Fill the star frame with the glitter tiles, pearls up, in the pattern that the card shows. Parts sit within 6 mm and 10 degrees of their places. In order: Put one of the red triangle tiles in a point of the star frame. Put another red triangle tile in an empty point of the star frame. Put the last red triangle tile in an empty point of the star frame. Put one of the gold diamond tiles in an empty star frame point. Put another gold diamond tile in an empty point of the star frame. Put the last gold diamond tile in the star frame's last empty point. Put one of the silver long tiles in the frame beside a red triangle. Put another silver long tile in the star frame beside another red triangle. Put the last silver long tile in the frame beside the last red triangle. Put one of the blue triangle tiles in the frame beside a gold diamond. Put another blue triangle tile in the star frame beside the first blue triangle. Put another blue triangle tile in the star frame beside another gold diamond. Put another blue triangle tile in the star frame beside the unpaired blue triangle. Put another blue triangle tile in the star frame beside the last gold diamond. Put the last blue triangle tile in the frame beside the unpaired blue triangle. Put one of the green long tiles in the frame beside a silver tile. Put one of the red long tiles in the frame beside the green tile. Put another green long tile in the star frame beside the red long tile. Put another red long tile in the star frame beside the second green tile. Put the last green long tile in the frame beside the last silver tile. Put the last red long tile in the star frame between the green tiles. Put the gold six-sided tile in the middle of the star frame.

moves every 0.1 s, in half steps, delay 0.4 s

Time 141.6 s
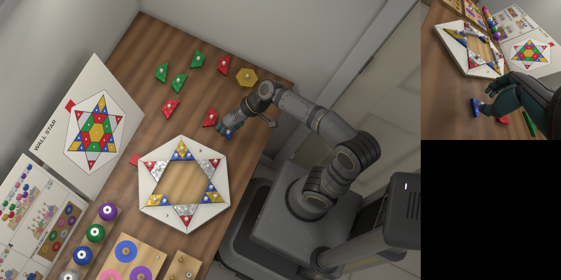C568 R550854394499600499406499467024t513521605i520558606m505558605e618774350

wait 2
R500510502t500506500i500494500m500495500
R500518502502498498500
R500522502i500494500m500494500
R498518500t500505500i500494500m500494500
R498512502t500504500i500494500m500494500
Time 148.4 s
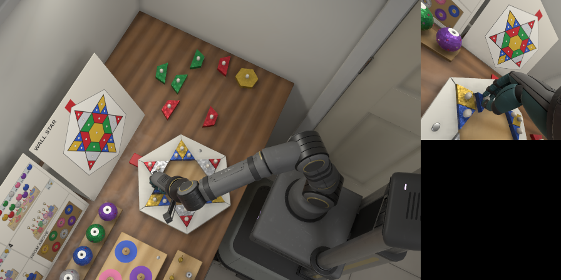C568 R497853345501600502429499570004t513530604i520546605m505547605e588781352

R492504497
hold
R498500500
hold
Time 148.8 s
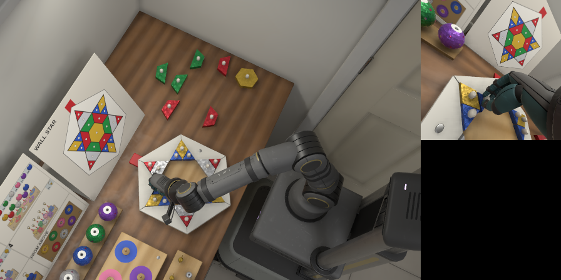C568 R497856345501600502429499570004t513530604i520546605m505547605e587782352

hold
Rt500505499i499497499m500498499
Rt501500500i500499500m500499500
Rt500499500i500501500m500501500
Rt500498500i500502500m500502500
Rt500498500i500502500m500503500
R500498502t500497500i500503500m500503500
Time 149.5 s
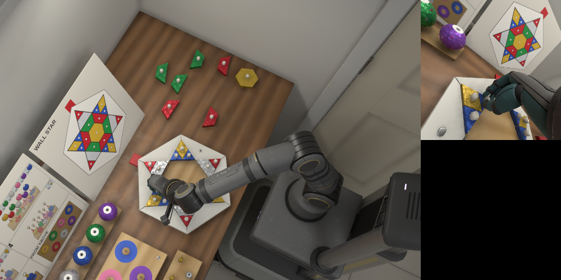C568 R496857345501600502429499570006t513529604i520547605m505548605e585782352

R500494502t500493500i500509500m500509500
R500486502t500494500m500507500
R500478502
R500470502
R503466510
R507464523m501501500
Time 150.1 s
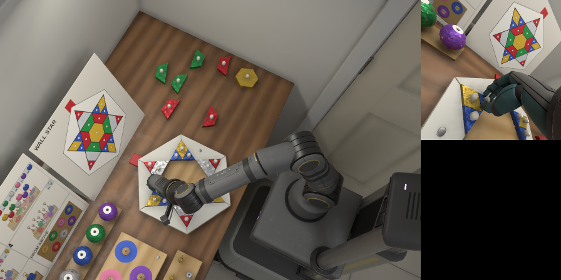C568 R496856345501600502429499570014t513525604i520552605m505553605e586782352

R514470552500502500500
R520478581500506500500
R527486610498508500500
R530490631498510500500
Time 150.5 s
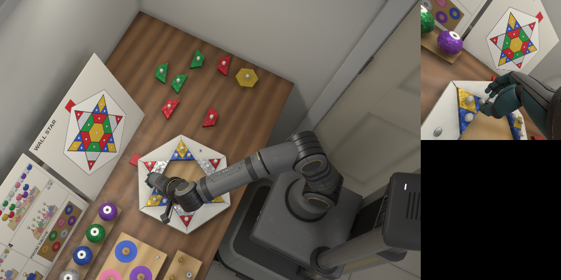C568 R496852345501600502429499570024t513521604i520558605m505557605e587781352

R535494641500510500500
R536496648500510500500
R536496648500510500500
R536498648500510500500
